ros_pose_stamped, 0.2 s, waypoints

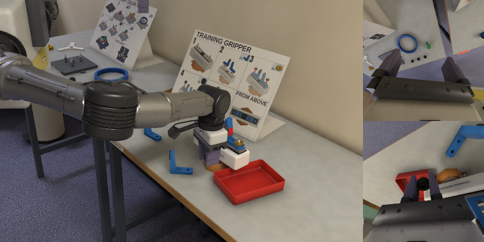R 575 -241 101, 0 0 -100, -37 93 0, 24. L 392 453 339, 0 0 -100, 0 -100 0, 94. Base. Camera 432 -1179 745, 6 87 -49, 100 -6 2
right_pose: {position: {x: 0.5748, y: -0.2411, z: 0.1013}, orientation: {x: -0.189, y: 0.982, z: 0.001, w: 0.002}}
right_gripper: {position: 0.0244}
left_pose: {position: {x: 0.3917, y: 0.4531, z: 0.3395}, orientation: {x: 1.000, y: 0.001, z: 0.000, w: 0.000}}
left_gripper: {position: 0.0940}
base: {forward: 0.0000, left: 0.0000, turn_left: 0.000}

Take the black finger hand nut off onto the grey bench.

right_pose: {position: {x: 0.5630, y: -0.2475, z: 0.0598}, orientation: {x: -0.189, y: 0.982, z: 0.001, w: 0.001}}
right_gripper: {position: 0.0185}
left_pose: {position: {x: 0.3918, y: 0.4532, z: 0.3406}, orientation: {x: 1.000, y: 0.001, z: 0.000, w: 0.000}}
base: {forward: 0.0000, left: -0.0001, turn_left: 0.000}
